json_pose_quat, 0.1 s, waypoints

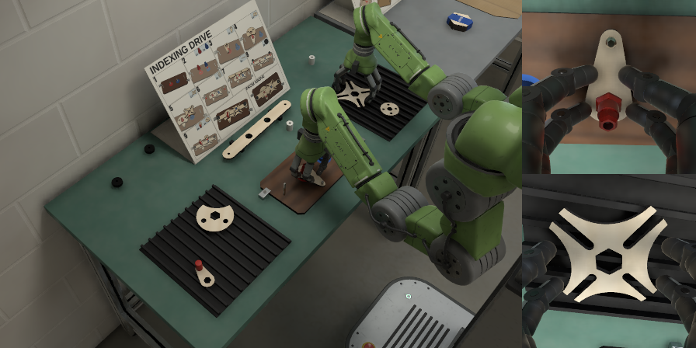R 572 -255 33, 0 0 -100, -98 -17 0, 87, tips 18 -51 147, 18 52 147, -18 51 147, -18 -51 147. L 476 98 34, 3 -1 -100, 0 100 -1, 16, tips 19 15 146, 18 -17 146, -18 -23 147, -18 24 147. Base. Camera -14 846 1114, 42 -47 -78, -75 -66 0
{"right": {"position": [0.572, -0.255, 0.033], "rotation": [0.001, -0.766, 0.643, 0.001], "gripper": 0.087, "thumb": [0.018, -0.051, 0.147], "index": [0.018, 0.052, 0.147], "middle": [-0.018, 0.051, 0.147], "ring": [-0.018, -0.051, 0.147]}, "left": {"position": [0.476, 0.098, 0.034], "rotation": [0.014, 0.001, 1.000, -0.004], "gripper": 0.016, "thumb": [0.019, 0.015, 0.146], "index": [0.018, -0.017, 0.146], "middle": [-0.018, -0.023, 0.147], "ring": [-0.018, 0.024, 0.147]}, "base": [0.000, 0.000, 0.000]}

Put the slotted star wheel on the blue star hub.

{"right": {"position": [0.572, -0.255, 0.030], "rotation": [0.002, -0.767, 0.641, -0.001], "gripper": 0.086, "middle": [-0.018, 0.052, 0.147]}, "left": {"position": [0.476, 0.097, 0.031], "rotation": [0.009, -0.003, 1.000, -0.004], "gripper": 0.001, "thumb": [0.019, 0.002, 0.141], "index": [0.018, 0.003, 0.138], "middle": [-0.018, -0.001, 0.139], "ring": [-0.018, 0.002, 0.139]}}
